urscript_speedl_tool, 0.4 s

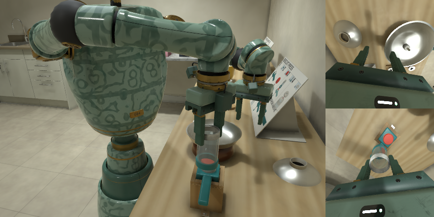R 97 276 479, -2 100 0, 80 1 60, 50. L 275 345 706, 0 100 0, -82 0 57, 60. Base. Camera 1318, -1 39 92, 100 4 0

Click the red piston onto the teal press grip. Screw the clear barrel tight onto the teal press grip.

speedl(in_tool([-0.036, 0.083, 0.000, 0.01, -0.02, -0.02]), a=5) # right
rq_move(163) # right
speedl(in_tool([-0.092, -0.011, 0.000, 0.00, 0.00, 0.00]), a=5) # left
rq_move(116) # left
set_base([0.000, 0.000, 0.000])
